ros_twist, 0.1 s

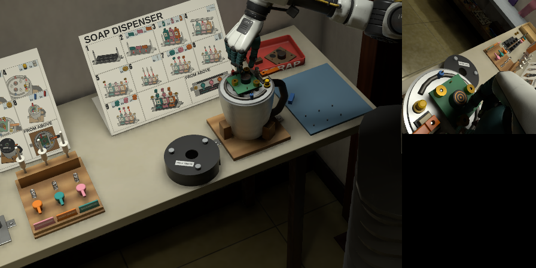R 447 -392 1009, 0 0 -100, 54 84 0, 11, tips 15 29 124, 16 65 125, 7 43 74, -10 40 66, -21 39 59. Base. Camera 202 1001 2150, 19 -69 -70, -98 -20 -7

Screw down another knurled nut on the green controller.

twist: {linear: {x: -0.001, y: -0.003, z: -0.009}, angular: {x: 0.00, y: 0.00, z: 0.00}}
gripper: {position: 0.010}
thumb: {thumb_x: -0.003, thumb_y: 0.025, thumb_z: -0.004}
index: {index_x: 0.001, index_y: -0.022, index_z: 0.000}
middle: {middle_x: 0.000, middle_y: 0.000, middle_z: 0.000}
ring: {ring_x: 0.000, ring_y: 0.000, ring_z: 0.000}
little: {little_x: 0.000, little_y: 0.000, little_z: 0.000}
cmd_vel: {linear: {x: 0.000, y: 0.000}, angular: {z: 0.00}}
